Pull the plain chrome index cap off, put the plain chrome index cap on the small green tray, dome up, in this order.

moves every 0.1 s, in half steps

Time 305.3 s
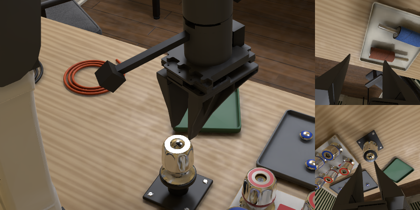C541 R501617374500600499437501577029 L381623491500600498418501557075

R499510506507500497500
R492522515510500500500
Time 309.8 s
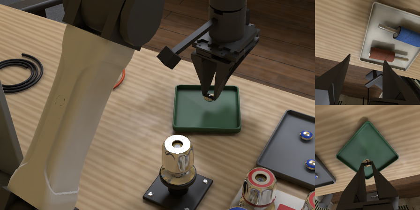C541 R513641419498600501420498560019 L381623491500600498418501557075

R495556497494498501500
R488558489491498504500
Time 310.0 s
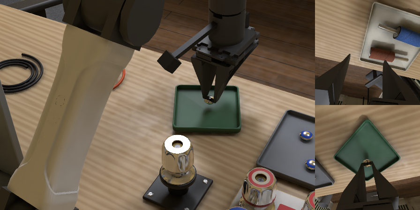C541 R513644419498600501420498560019 L381623491500600498418501557075

R490548489
hold
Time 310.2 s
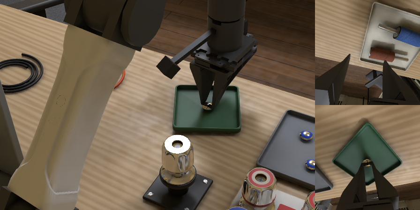C541 R512645418497600499420498560019 L381623491500600498418501557075

hold
R497526497496498501513
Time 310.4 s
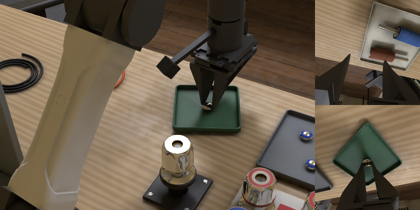C541 R512645418497600500420498560021 L381623491500600498418501557075

hold
hold
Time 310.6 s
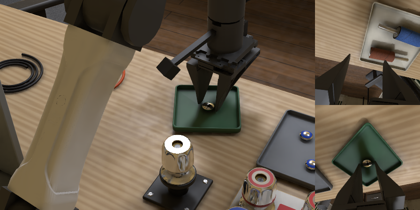C541 R512646418497600500420498560032 L381623491500600498418501557075

hold
R493502494496498501508
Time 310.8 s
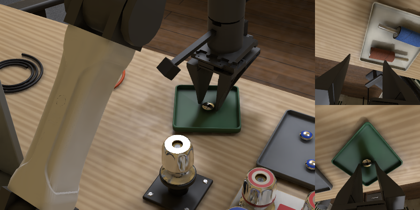C541 R512646418497600500420498560039 L381623491500600498418501557075

R492466490
R489432487493498503515
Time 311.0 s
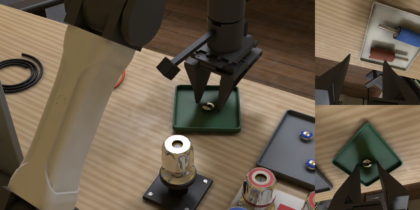C541 R512645418497600499420498560051 L381623491500600498418501557075

R489400487
R497380497500498498515
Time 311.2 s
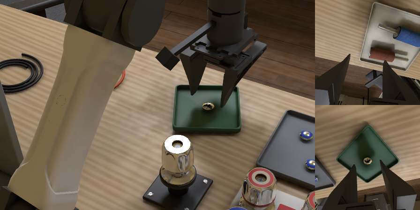C541 R512640418496600498420498560066 L381623491500600498418501557075

R503378505508498494500
R503394505508498492500
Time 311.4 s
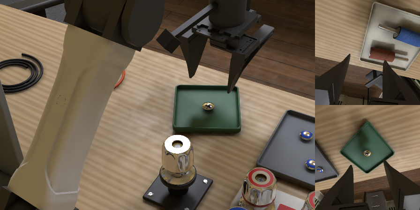C541 R513634419497600500420498560070 L381623491500600498418501557075

R500422502
hold
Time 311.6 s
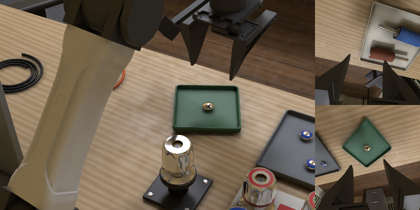C541 R513628420499600502420498560070 L381623491500600498418501557075

hold
hold
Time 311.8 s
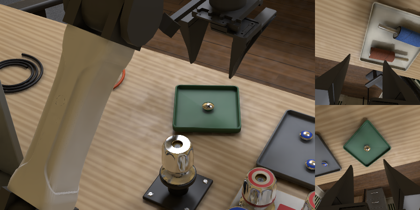C541 R513627419499600502420498560070 L381623491500600498418501557075

R497478497503498497500
hold
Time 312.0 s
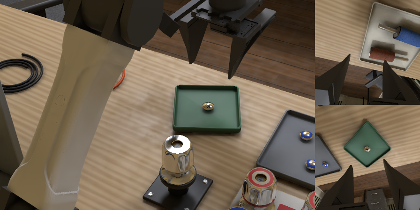C541 R513627419498600501420498560070 L381623491500600498418501557075

hold
hold
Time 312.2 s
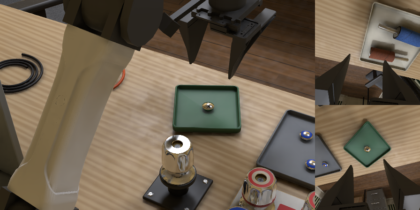C541 R513627419498600501420498560070 L381623491500600498418501557075

hold
hold
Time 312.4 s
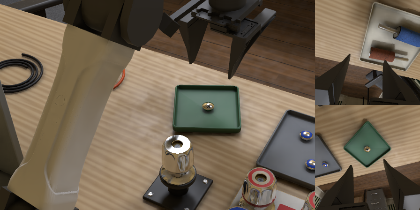C541 R513627419498600501420498560070 L381623491500600498418501557075

hold
hold
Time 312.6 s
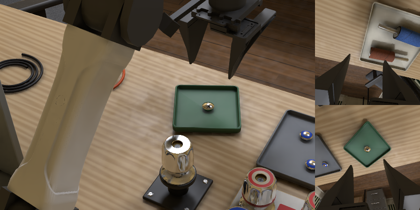C541 R513627419498600501420498560070 L381623491500600498418501557075

done
